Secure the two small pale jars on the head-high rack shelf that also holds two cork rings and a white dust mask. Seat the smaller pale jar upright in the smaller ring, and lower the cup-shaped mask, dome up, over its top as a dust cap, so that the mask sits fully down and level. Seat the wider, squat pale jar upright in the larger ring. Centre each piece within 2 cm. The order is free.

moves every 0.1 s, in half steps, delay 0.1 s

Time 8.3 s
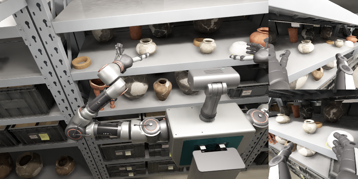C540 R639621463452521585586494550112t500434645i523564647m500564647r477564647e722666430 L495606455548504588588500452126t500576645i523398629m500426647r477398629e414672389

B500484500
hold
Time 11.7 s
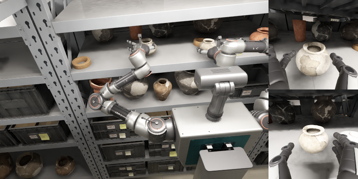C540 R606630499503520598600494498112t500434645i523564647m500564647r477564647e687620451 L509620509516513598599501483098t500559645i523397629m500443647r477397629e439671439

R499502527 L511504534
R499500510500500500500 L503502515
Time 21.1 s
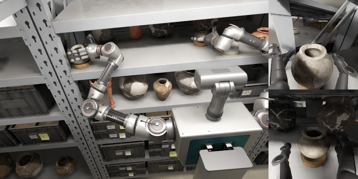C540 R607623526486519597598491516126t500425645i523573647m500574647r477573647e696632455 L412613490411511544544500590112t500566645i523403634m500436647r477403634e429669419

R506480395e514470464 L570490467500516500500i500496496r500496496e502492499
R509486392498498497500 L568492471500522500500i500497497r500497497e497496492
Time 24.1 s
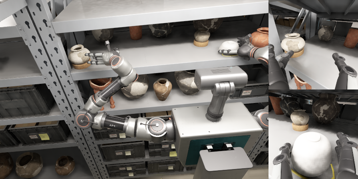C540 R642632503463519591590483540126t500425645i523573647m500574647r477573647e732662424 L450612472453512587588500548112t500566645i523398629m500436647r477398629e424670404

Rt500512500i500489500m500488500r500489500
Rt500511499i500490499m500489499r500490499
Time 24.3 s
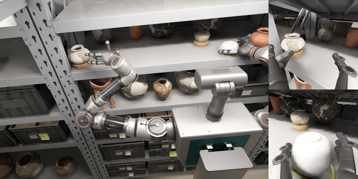C540 R642632503463519591590483540120t500430645i523568647m500568647r477567647e732662424 L450612472453512587588500548112t500566645i523398629m500436647r477398629e424670404

Rt500508499i500490499m500489499r500490499
Rt500506500i500490500m500490500r500490500
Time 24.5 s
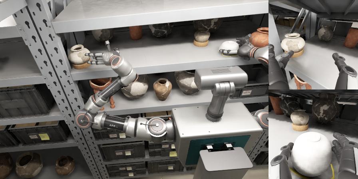C540 R642632502463519591590483540105t500437645i523561647m500560647r477561647e732662424 L450612472453512587588500548112t500566645i523398629m500436647r477398629e424670404

Rt500506500i500495500m500494500r500495500
Rt500496500i500500501m500499500r500499500
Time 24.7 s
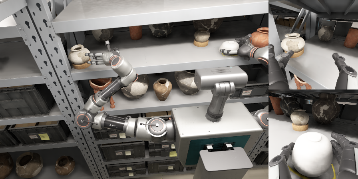C540 R642632503463519591590483540099t500439645i523555647m500555646r477557647e732662424 L450612472453512587588500548112t500566645i523398629m500436647r477398629e424670404

Rt500499501i500501500m500499500r500499500
hold
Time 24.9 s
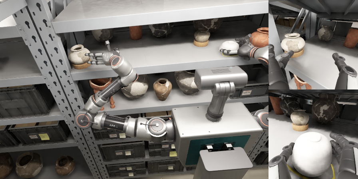C540 R642632502463519591590483540099t500438645i523555647m500555646r477557646e732662424 L450612472453512587588500548112t500566645i523398629m500436647r477398629e424670404

Rt500504501i500496500m500495501r500495501
Rr500495500
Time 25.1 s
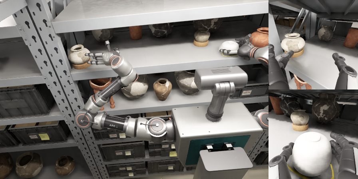C540 R642632502463519591590483540099t500437645i523555647m500554646r477556647e732662424 L450612472453512587588500548112t500566645i523398629m500436647r477398629e424670404

Rt500504500i500496500
hold
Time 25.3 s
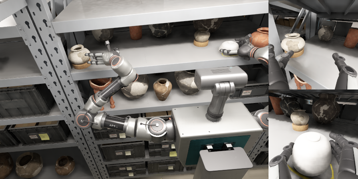C540 R642632502463519591590483540098t500437645i523552647m500553647r477555646e732662424 L450612472453512587588500548112t500566645i523398629m500436647r477398629e424670404

R498498501m500497500e501492494
R497486502e498488501
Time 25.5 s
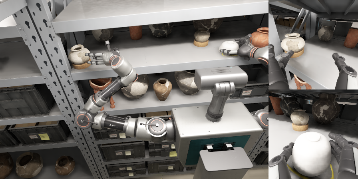C540 R642632503463519591590483540097t500438645i523551647m500553647r477555646e732662424 L450612472453512587588500548112t500566645i523398629m500436647r477398629e424670404

R492472503503498501500
R477458508508494504500
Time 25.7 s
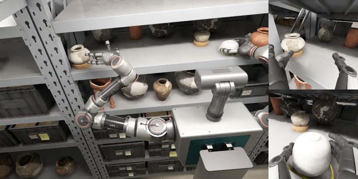C540 R641629503462518591590483541097t500438645i523551647m500552647r477554646e731659425 L450612472453512587588500548112t500566645i523398629m500436647r477398629e424670403

R460444515513492505500
R446434520517486508500
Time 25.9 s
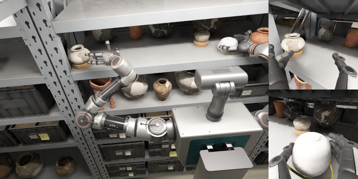C540 R637623504459513590589483543096t500438645i523551647m500552647r477554646e729657429 L450612472453512587588500548112t500566645i523398629m500436647r477398629e424670403

R439432520519482511500
R444440524517484510500t500506501i500497500m500495500r500495501
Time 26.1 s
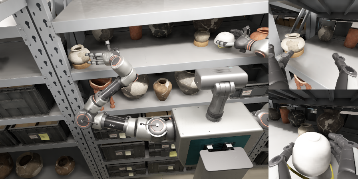C540 R631617506454507589587483547096t500438645i523551647m500552647r477554646e727655431 L450612472453512587588500548112t500566645i523398629m500436647r477398629e424670403

R454450524512488507500e474476532
R468466521508492504500
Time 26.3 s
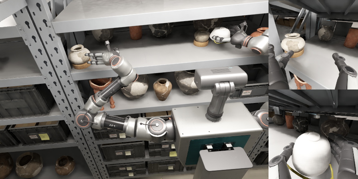C540 R624609510448500586584483551095t500439645i523549647m500551647r477553647e722651438 L450612472453512587588500548112t500566645i523398629m500436647r477398629e424670404

R482480517
R494490509
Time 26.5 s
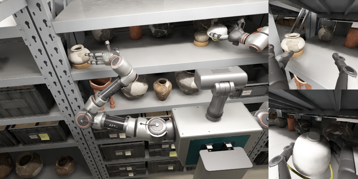C540 R622607512447499585584483552094t500439645i523548647m500551647r477553647e721650440 L450612472453512587588500548112t500566645i523398629m500436647r477398629e424670404

hold
hold
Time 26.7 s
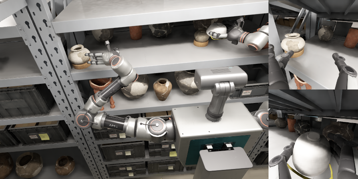C540 R622607512447499585584483552094t500439645i523548647m500551647r477553647e720650440 L450612472453512587588500548112t500566645i523398629m500436647r477398629e424670404

R500500500
R499500503
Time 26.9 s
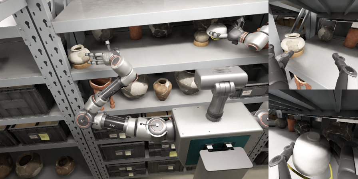C540 R622606512447498585584483552093t500440645i523548647m500551647r477552647e720650440 L450612472453512587588500548112t500566645i523398629m500436647r477398629e424670404

R492500513
R483500526
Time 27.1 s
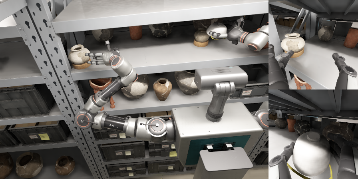C540 R621606513447498585584483552093t500440645i523548647m500550647r477552647e720650441 L450612472453512587588500548112t500566645i523398629m500436647r477398629e424670404

R479502536
R476502543
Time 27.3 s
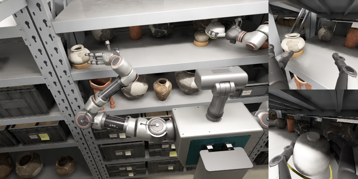C540 R619606516447498585584483552092t500440645i523548647m500550647r477552647e719649442 L450612472453512587588500548112t500566645i523398629m500436647r477398629e424670404

R474500547
R471500551
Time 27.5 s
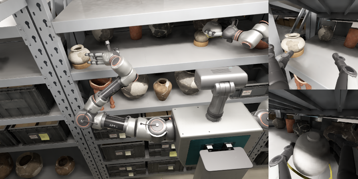C540 R617607521447499585584483552092t500440645i523548647m500550647r477552647e716648445 L450612472453512587588500548112t500566645i523398629m500436647r477398629e424670404

R468502556
R468506556499500498500e465488531
